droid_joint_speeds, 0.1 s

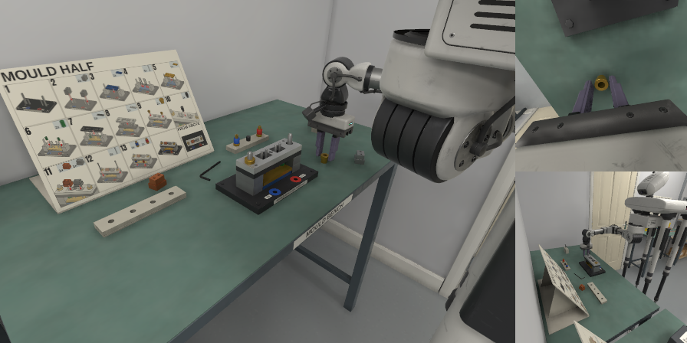R joints 103 86 -92 120 -95 91 -76, 547 -286 27, 0 0 -100, 100 5 0, 30. Torso joints 677. Base. Camera 138 403 418, 60 -62 -51, -70 -71 4

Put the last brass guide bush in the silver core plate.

[0.00, 0.00, 0.00, 0.00, 0.00, 0.00, 0.00, 1.00, 0.000, 0.000, 0.000, 0.00]
